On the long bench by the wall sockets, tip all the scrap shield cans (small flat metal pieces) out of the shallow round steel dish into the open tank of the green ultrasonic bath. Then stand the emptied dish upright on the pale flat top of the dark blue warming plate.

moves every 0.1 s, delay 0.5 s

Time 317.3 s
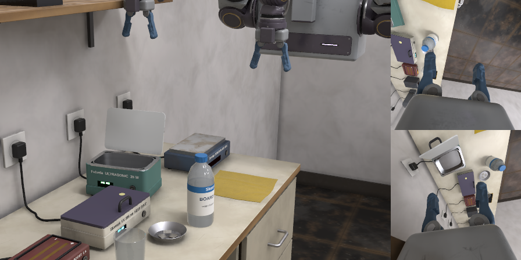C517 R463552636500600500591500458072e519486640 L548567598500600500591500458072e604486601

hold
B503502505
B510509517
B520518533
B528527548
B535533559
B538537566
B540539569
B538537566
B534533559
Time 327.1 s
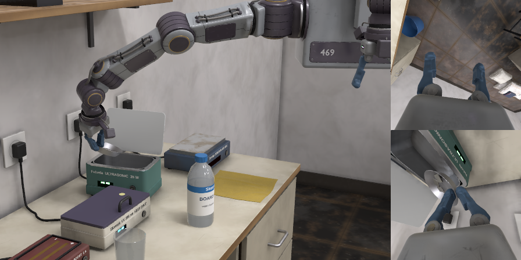C517 R433628624499592538439530427002e488545602 L599567547500600500600500497072e649486572

R505494501495499513500e506475474
R505490502493500519500e508470468
R504487503493501522500e510473468
R504488503493501523500e511479471
R505491503493501523500e511486475
R506493503493500522500e509491481
R507495503494500522500
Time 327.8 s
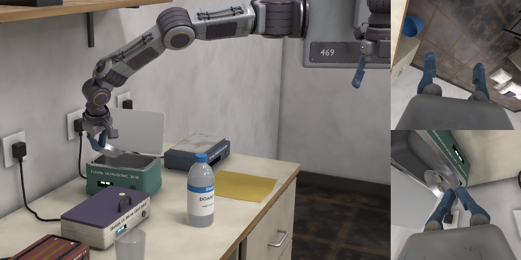C517 R434628624488593534437520425002e490539596 L599567547500600500600500497072e649486572

R507496502494500522500
R508497502494500522500
R509498503493500522500
R510498503493500522500
R511497504493500523500
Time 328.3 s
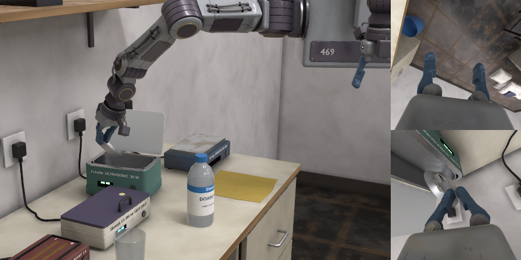C517 R436624625459588525434491425002e494533586 L599567547500600500600500497072e649486572

R512497504494500523500
R513496504494499523500
R514496503493499522500
R514496503493499522500
R514497504493499522500
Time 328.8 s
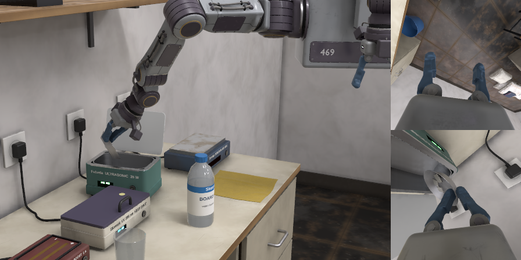C517 R440623626431570517442461428002e494533585 L599567547500600500600500497072e649486572

R515498504493499523500
R515499504493500523500
R515500504493500523500
R514500505493500523500
R513500505494500520500
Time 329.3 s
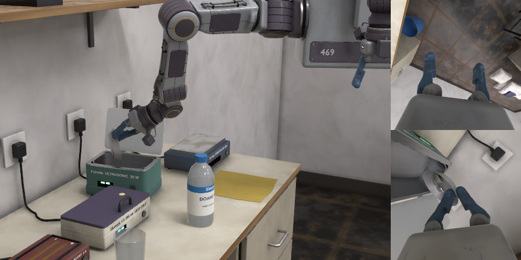C517 R445621628414550511457441432002e489536596 L599567547500600500600500497072e649486572

R512501505495500517500
R509501503497500512500
R506502502498500507500
R503501501
hold
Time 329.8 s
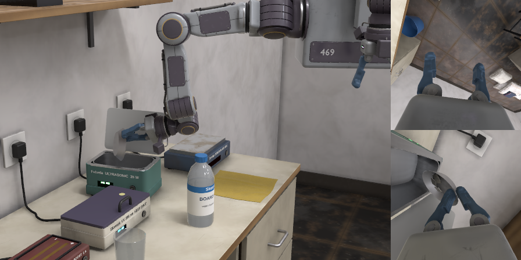C517 R451621629403521508479424439002e487546623 L599567547500600500600500497072e649486572

hold
hold
hold
hold
R499500501
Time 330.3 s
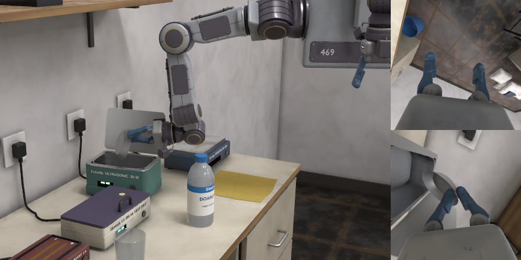C517 R454622630401511507487420441002e489551626 L599567547500600500600500497072e649486572

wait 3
R495497496501498496500
R492497490503495491500
R487492490504494488500
R484489495505496490500
R487491495505496490500
R491495492504496489500
R496498488504495487500
